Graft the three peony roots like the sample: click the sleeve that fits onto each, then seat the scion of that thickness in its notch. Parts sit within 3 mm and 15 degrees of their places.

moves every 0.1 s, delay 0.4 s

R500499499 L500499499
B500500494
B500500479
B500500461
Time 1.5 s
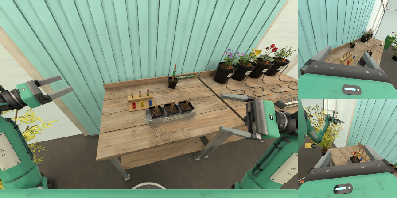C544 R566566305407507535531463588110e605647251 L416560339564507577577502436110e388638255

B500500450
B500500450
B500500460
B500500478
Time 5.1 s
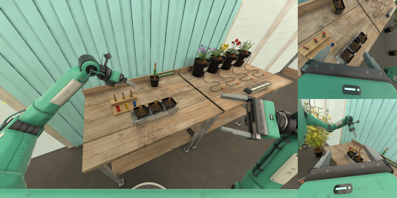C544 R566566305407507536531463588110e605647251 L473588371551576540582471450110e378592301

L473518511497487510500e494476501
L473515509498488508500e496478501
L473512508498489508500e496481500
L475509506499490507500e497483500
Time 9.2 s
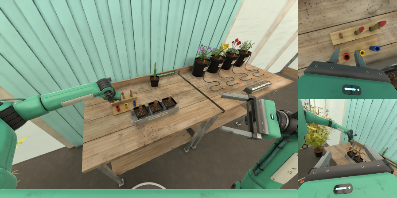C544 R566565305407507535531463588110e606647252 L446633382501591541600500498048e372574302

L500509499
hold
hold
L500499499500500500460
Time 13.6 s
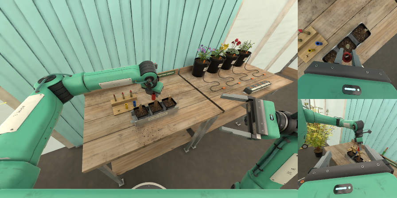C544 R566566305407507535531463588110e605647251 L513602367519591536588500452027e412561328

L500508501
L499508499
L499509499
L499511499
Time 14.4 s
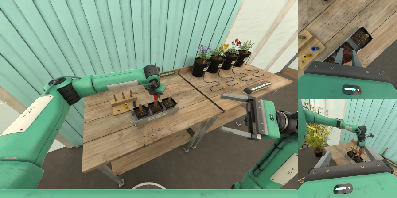C544 R566566305407507535531463588110e605647251 L518610374519591536588500452027e418566329

L498515498
hold
L498515499
hold
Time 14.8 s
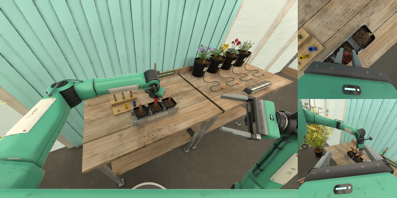C544 R566566305407507535531463588110e605647251 L518616374519591536588500452027e418569329

hold
L499503499
L499497499
L499496499
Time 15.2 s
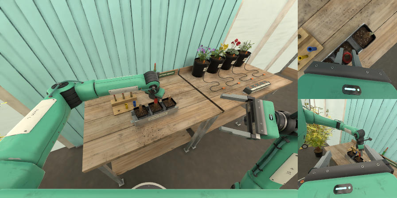C544 R566566306407507535531463588110e605648251 L518617374520591536588500452027e417570329

L499495499
hold
hold
L498495499501500500519
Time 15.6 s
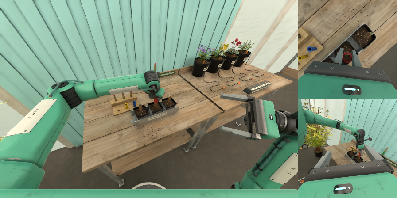C544 R566566305407507535531463588110e605647251 L518617374519592535588500452027e418569328

hold
L499498498500500500500
hold
L499498499
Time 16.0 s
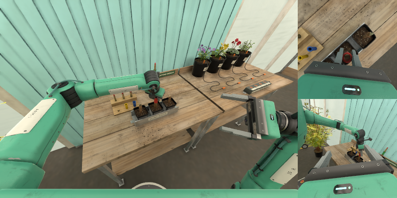C544 R566565305407507535531463588110e605647251 L518617373519592536588500452027e418569328

L499485499
L497473501e501483502
L488475515500498500500
L477487530500495500500
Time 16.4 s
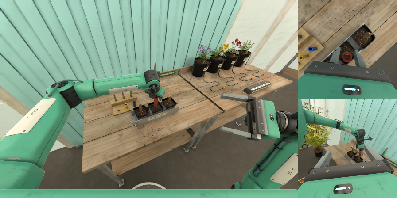C544 R566566305407507535531463588110e605647251 L518616374519591536588500452046e418569329

L467506533500493499500
L461520528501492499500
L458529519501491500500
L458532512501491500503
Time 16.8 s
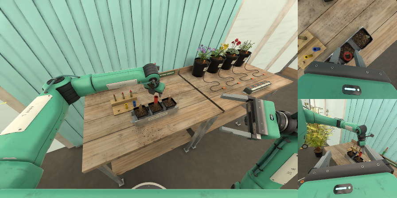C544 R566566305407506535531463588110e605647251 L516608376519591536588501453046e417564329

L458533507501492500500
L458532504501492500500
L462527502501493500500
L468520502501494500500
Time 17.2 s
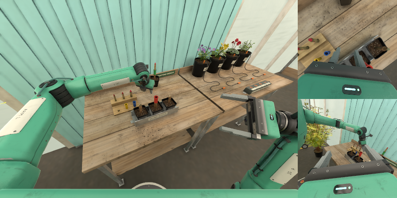C544 R566566305407507535531463588110e605647251 L501615389515591538593500464046e409567326

L477513502500496500500
L487506503
L494502501
hold
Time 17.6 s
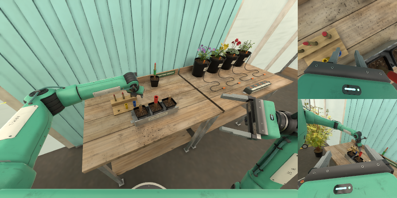C544 R566565305407507535531463588110e605647251 L483628391510591541597500475049e398574320

hold
hold
hold
hold
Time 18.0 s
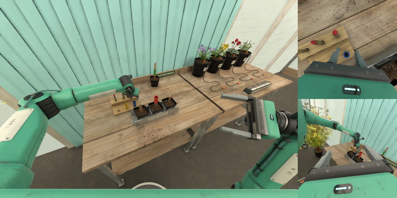C544 R566566305407507535531463588110e605647251 L476633393509591541598500478049e394576318

L500499500
hold
L500499499
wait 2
L500514498
L501529498500500500491
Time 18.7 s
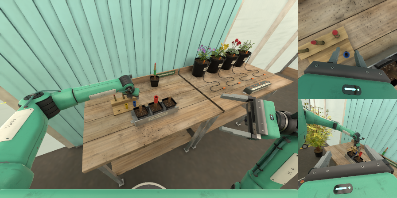C544 R566566305407507535531463588110e605647251 L477633393509591541598500478049e394576318

L501533498e504512499
L500525499e505510500
L499513499e502507499
L499504498
hold
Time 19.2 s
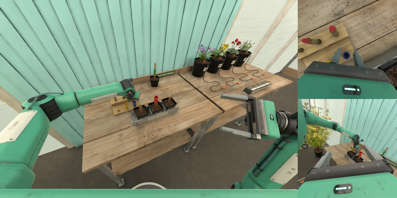C544 R566565305407507535531463588110e605647251 L477641393509591541598500478040e395579318

L500499499500500500461
hold
hold
L499499499
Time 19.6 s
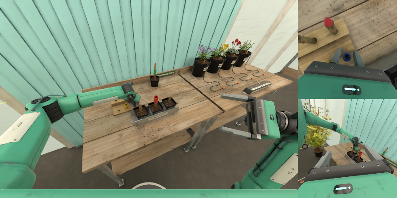C544 R566565305407507535531463588110e605647251 L477646392509591541598500478040e396582318

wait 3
L500486499
L500472498
L502459492500501500500
L505454484500503500500
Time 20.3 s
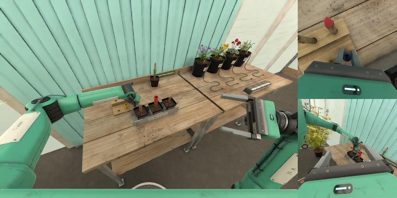C544 R566565305407507535531463588110e605647251 L477646392509591541598500478024e396582318

L508454477500504500500
L510456473500505500500e493478500
L512459469500505500500
L513462465500505500500
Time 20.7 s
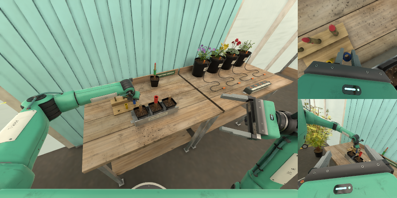C544 R566565305407507535531463588110e605647251 L477636391509591541598500478024e394577318

L513466463499504500500
L513469462499504500500
L513477464500504500500
L511486469500503500500
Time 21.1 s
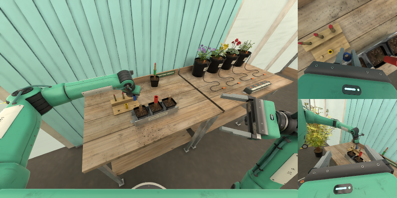C544 R566565305407507535531463588110e605647251 L482617380512590541596500471024e391568318

L508494477499502500500
L505499485
L502500493
L500500497
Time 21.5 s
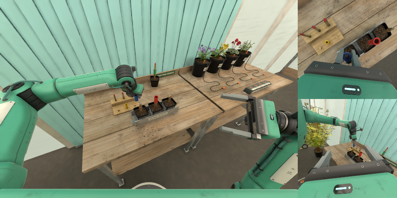C544 R566565305407507535531463588110e605647251 L487604365514590540594501465024e390563318

hold
hold
hold
hold
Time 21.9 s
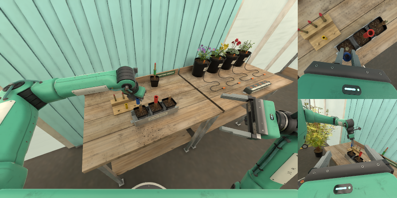C544 R566565305407507535531463588110e605647251 L490603358515591539593500464024e391562318

hold
L504504507
L507509515
L507511513
L503510505
L500509500e500502500
L499509499
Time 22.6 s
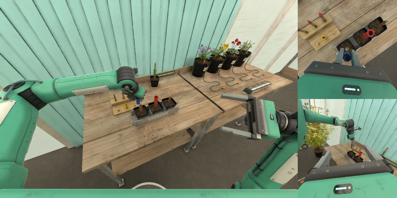C544 R566565305407507535531463588110e605647251 L490604359515591539593500464024e392563319

L499510499
L500512499
L500513499
L500515499
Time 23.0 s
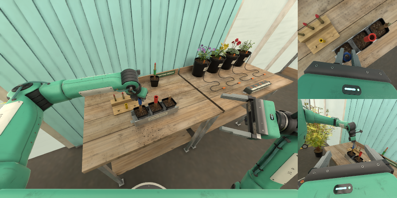C544 R566565305407507535531463588110e605647251 L492609363515591539593500464024e394565320

L499515499
L499514498
L499514498
hold
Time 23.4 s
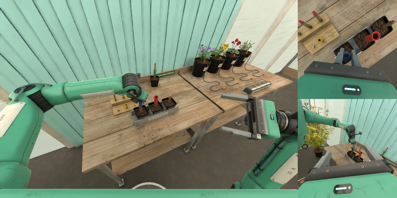C544 R566565305407507535531463588110e605647251 L492614363515591539593500464024e394567319

hold
L500512499
L500510499
L500503499
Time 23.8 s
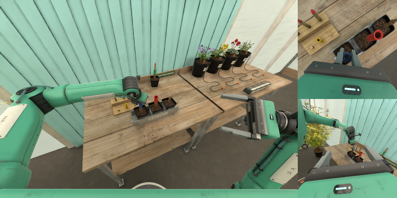C544 R566565306407507535531463588110e605647252 L492616364516590540593500464025e394569320

L500497499
L500495499500500500500
hold
hold
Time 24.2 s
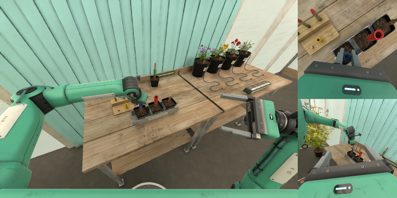C544 R566565306407507535531463588110e605647252 L492617364515590540593500464024e394569320

hold
L500495499501500500518
hold
hold
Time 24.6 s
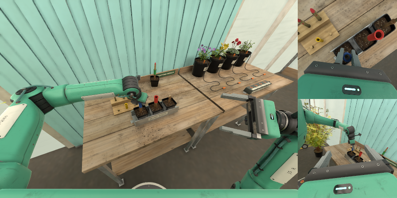C544 R566565305407507535531463588110e605647251 L492616363515591539593500464024e394569319

hold
L499498499
L499486499
L498474500
